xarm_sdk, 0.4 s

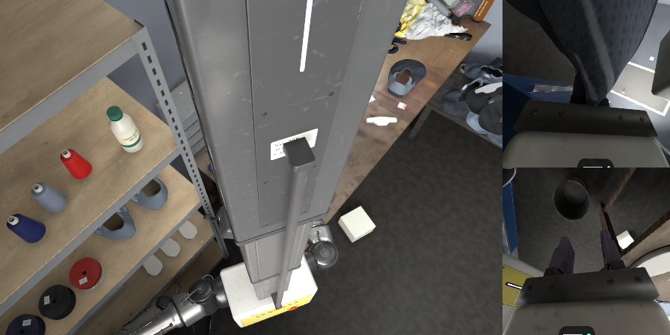R 282 60 289, 0 0 -100, 91 -40 0, 43. L 67 288 76, -22 -86 -46, -17 -43 89, 5. Base. Camera -241 85 1788, 46 -12 -88, -32 -95 -4
right.set_servo_cartesian([282.2, 59.6, 289.5, -179.8, -0.1, 66.1])
right.set_gripper_position(386)
left.set_servo_cartesian([66.7, 287.8, 75.7, 117.2, -2.7, -15.8])
left.set_gripper_position(49)
base.move(0.0, 0.0, 0.0)

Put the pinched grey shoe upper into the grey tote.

right.set_servo_cartesian([282.4, 59.7, 289.2, -179.8, -0.1, 66.1])
left.set_servo_cartesian([113.3, 292.7, 97.5, 118.0, -17.6, -17.8])
